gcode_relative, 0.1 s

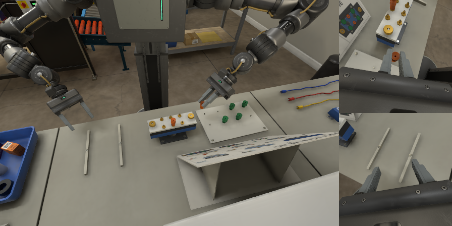R 470 -249 914, 53 55 -65, 71 -71 -1, 72. L 398 245 938, 31 -66 -68, -91 -42 0, 16. Camera 867 92 1429, -64 2 -76, 2 100 0

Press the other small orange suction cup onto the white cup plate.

T2 G91 G1 X8.6 Y-20.6 Z5.8 A0.1 B0.1 C-0.3 S0.3
